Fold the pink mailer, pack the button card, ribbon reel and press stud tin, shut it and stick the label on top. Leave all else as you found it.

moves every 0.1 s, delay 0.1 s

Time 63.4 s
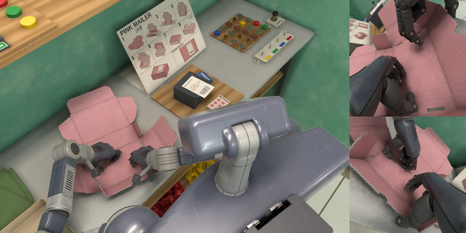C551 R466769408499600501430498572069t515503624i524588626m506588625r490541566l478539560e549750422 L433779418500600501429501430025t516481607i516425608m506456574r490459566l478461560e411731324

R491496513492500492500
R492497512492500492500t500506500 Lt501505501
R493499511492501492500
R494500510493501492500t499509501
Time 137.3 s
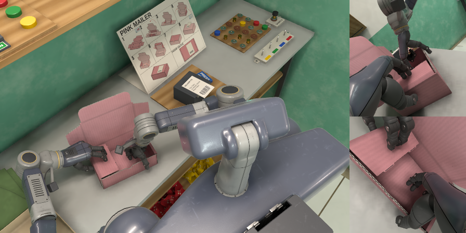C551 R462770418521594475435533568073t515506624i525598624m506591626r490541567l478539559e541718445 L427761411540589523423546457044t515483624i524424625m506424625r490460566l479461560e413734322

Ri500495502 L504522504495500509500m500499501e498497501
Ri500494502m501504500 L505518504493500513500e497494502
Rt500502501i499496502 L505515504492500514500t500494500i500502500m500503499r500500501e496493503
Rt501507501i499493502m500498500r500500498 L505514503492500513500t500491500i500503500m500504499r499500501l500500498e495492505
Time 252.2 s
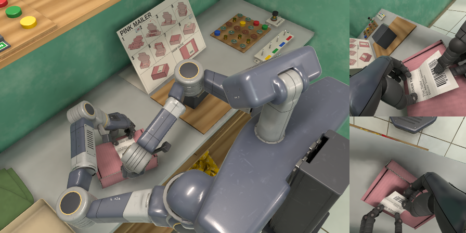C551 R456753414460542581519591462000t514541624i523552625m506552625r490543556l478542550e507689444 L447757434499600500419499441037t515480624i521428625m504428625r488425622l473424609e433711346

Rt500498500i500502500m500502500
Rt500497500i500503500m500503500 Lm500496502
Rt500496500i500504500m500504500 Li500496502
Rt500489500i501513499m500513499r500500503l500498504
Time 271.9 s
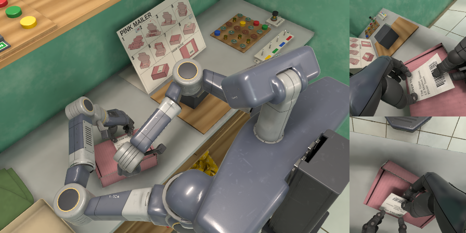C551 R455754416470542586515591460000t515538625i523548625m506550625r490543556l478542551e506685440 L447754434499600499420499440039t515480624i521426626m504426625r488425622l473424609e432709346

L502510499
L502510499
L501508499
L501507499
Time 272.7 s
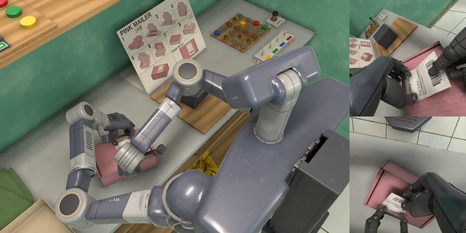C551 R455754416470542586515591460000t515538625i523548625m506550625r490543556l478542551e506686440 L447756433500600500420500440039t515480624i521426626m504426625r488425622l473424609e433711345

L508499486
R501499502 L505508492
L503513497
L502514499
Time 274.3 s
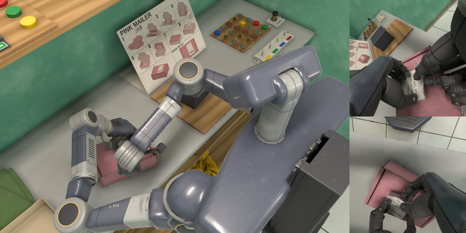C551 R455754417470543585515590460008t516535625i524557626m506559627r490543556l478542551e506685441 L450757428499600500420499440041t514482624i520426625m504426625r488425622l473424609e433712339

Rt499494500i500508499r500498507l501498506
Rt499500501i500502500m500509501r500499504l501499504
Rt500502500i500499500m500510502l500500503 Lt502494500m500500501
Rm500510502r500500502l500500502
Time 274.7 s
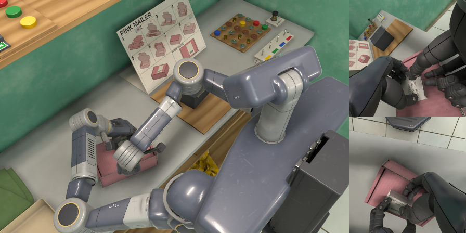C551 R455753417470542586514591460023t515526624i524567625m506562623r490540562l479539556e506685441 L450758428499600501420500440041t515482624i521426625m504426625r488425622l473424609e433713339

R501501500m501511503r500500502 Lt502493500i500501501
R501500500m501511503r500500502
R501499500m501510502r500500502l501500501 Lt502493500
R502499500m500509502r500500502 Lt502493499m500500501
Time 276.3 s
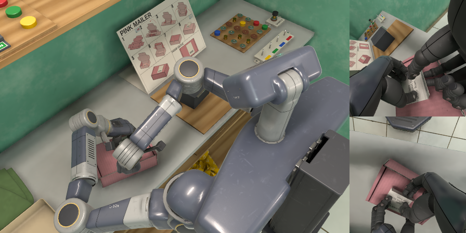C551 R455751417470542586514591460024t515528624i524566625m507568626r490540566l479539559e506684441 L451758428500600501420501440035t516476624i521426625m504427625r488425622l473424609e433713339

R504498493 L499508499t498506500m500497502
R504499493 Lt498506501
R505500492 Lt498506501m500496502
R505500491e498499494
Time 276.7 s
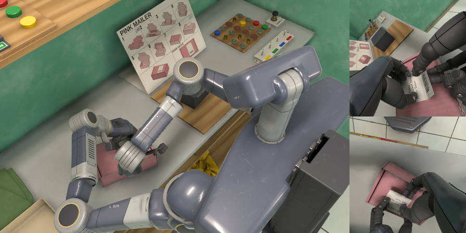C551 R456750414470542586514591460023t515528624i524566625m507566625r490540566l479539559e506684440 L451758428500600501420501440037t516479624i521426625m504428625r488425622l473424609e433713339

R506500489e498498493
R506500488e498499493 Li500501500m500495502
R507499487e498500493 Lt498507501
R508499487e498500493 Lt497507501
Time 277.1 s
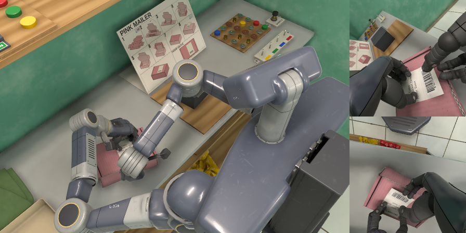C551 R459750409470542586514591460023t515528624i524566625m507566625r490540566l479539559e505683437 L451758428500600501420501440037t515479624i521426625m504428625r488425622l473424609e433713339

R505499491 Lm500495502
Lm500495502
hold
Lm500494502
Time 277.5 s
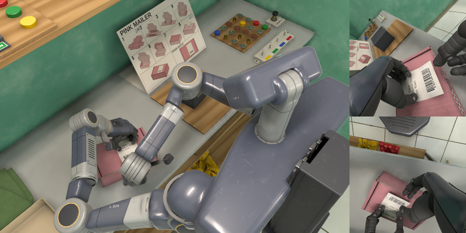C551 R461750405470542586514591460023t515528624i524566625m507566625r490540566l479539559e504683434 L450757428500600501420500440039t514481625i521426625m504427625r488425622l473424609e433713339

R501500501
Lt499504500
R510496501 L499504500
R526489501 L499496502
R537483503 L497492507t500501500
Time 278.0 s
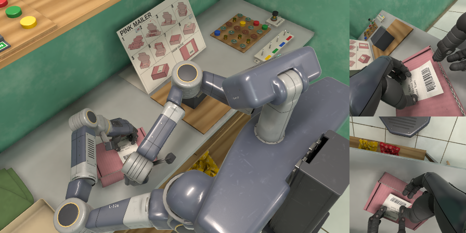C551 R464749405470542585515591460023t515528624i524566625m507566625r490540566l479539559e504683435 L450757428500600500420500440043t514484625i521426625m504425626r488425622l473424609e433713339

R541481507e509484519 L495493515t501497500m499500500e498490516
R542482508e510484518 L496501515t501496500m500504499e500495516
R541482508e511485518 L497512508
R539483509 L499513503t501498500m500503499
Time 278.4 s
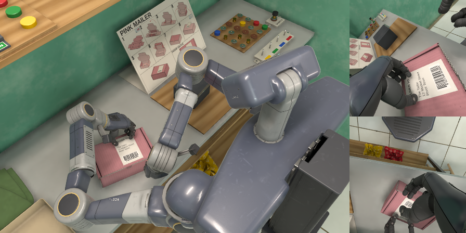C551 R481741408469542585514591460023t515528624i524566625m507566625r490540566l479539559e508676443 L448757433500600500420500440042t514482625i521426625m504424626r488425622l473424609e433710344

R539483509 L499509500
R529487508 L499504499t501498499m499501500
R513494505 L500495497
L505490488m500502500
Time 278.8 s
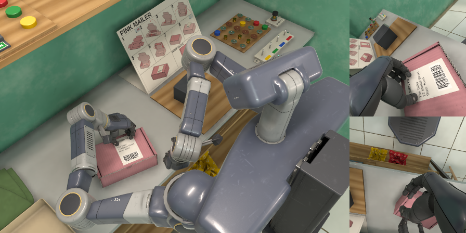C551 R495735412469542585514591460023t515528624i524566625m507566625r490540566l479539559e513672450 L448757433500600500420500440040t515481624i521426625m504425625r488425622l473424609e433711345

L514491472e498499473
L516501470
L510513483
L504515495t500500501m500499500
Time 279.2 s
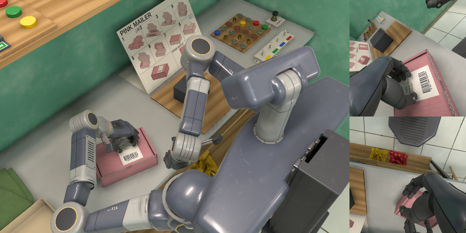C551 R495734411470542586514591460023t515528624i524566625m507566625r490540566l479539559e513672450 L452756424499600500420500440038t515480624i521426625m504427625r488425622l473424609e433712336

L501509500
L501501499
L502491497i500499500m500498501
L505486491t500501500i500499500
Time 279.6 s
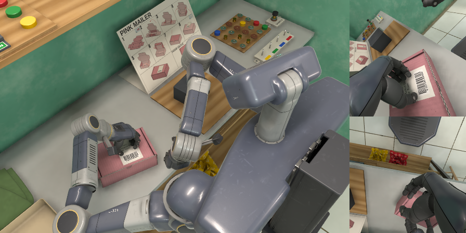C551 R495735412470542586514591460023t515528624i524566625m507566625r490540566l479539559e513672450 L453757423500600500420500440038t515480625i521427625m504426625r488425622l473424609e433713334

L510490482e500495483
L511502480m500501500
L508515488
L504517496
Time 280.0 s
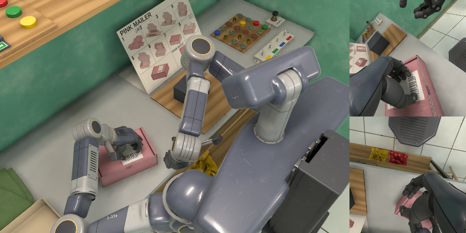C551 R495734411470542586514591460023t515528624i524566625m507566625r490540566l479539559e513671450 L456756416500600500420500440039t515480625i521426625m504426625r488425622l473424609e434712328

L501509500
hold
Lt500499500m500499501
L500506500
Lm500498501
hold
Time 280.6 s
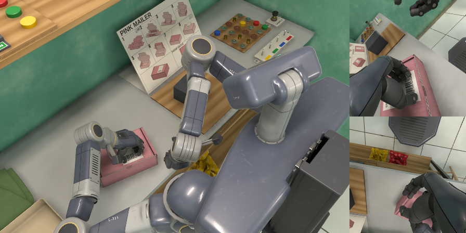C551 R495734411470542586514591460023t515528624i524566625m507566625r490540566l479539559e513672450 L456758416500600501420500440039t515481624i521426625m504427625r488425622l473424609e434715327

Rt500490500i500509500m500509500 L499495499t500508500i500490500m500488501r500491500l500491500
Rt500485500i500514500m500514500 L496476498499499500500t500516500i500482500m500484501r500487500l500486500e496486499
L488464493500496500500t500514500i500486500m500485500r500488500e496480493
L476469484500493500500t500507500i500494500m500494500e499484484
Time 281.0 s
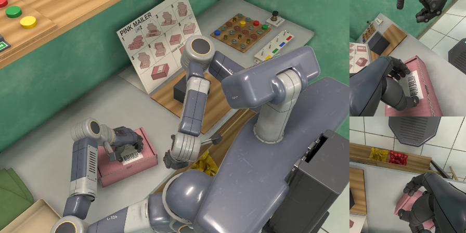C551 R495735412470542586515591460044t515517624i524576625m507577625r490540566l479539559e513672450 L454752415500600500421500439062t515491625i521413625m504414626r488415622l472412609e434712327

L467478478500490500500i500501500e502490478
L462485476500489500500m500501500e504494477
L461488476500489500500e505495479
L461489477500489500500e505494481
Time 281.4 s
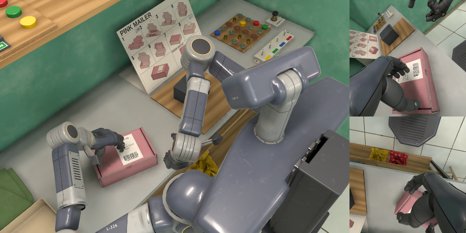C551 R495734411470542586514591460052t515513624i524580625m507580625r490540566l479539559e513672450 L439743405500600500431500428068t515495624i521412625m504411626r488412622l472410609e434707317

L462489477500489500500m500501500e504493485
R502500500 L462488476500489501500e504493486
L462488476500489501500e503492489
L462489476499489500500e502492492
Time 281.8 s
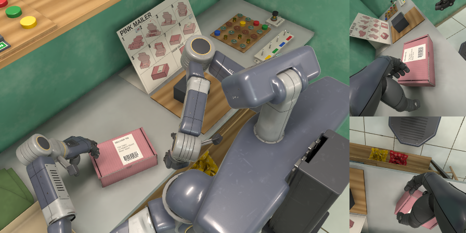C551 R495734412470542586514591460052t515513624i524580625m507580625r490540566l479539559e513671450 L421738395500600501444500417068t515495624i521412625m504412626r488412622l472410609e437704309

L471491482500492500500e501493495
L487496492500496500500e500498499
Le500499500
hold
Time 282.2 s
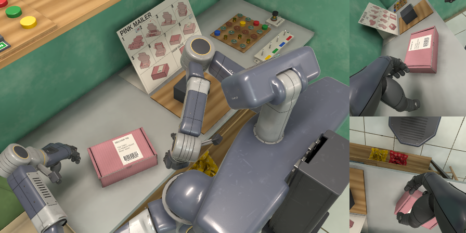C551 R495735411470542586514591460052t515513624i524580625m507580625r490540566l479539559e513671450 L411735388501600501453501412068t515495624i521412625m504412626r488412622l472410609e438702306

L502499500
hold
hold
R502500499
hold
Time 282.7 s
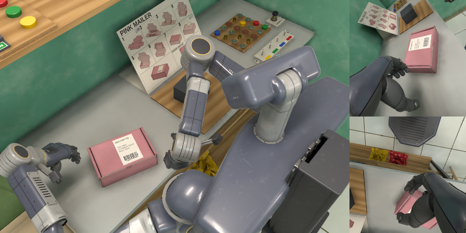C551 R495734411470542586514591460052t515513624i524580625m507580625r490540566l479539559e513671450 L411735388500600500453501412068t515495624i521412625m504412626r488412622l472410609e438702306

hold
hold
hold
hold
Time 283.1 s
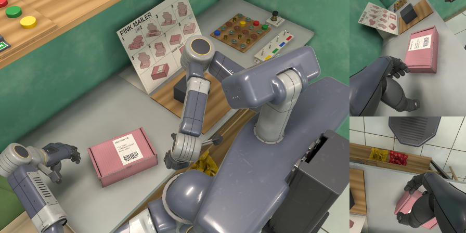C551 R495735411470542586514591460052t515513624i524580625m507580625r490540566l479539559e513672450 L411735388500600500453501412068t515495624i521412625m504412626r488412622l472410609e438702306

hold
hold
hold
hold
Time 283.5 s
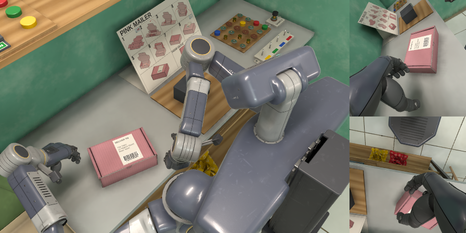C551 R495735411470542586514591460052t515513624i524580625m507580625r490540566l479539559e513672450 L411735388500600500453501412068t515495624i521412625m504412626r488412622l472410609e438702306

done
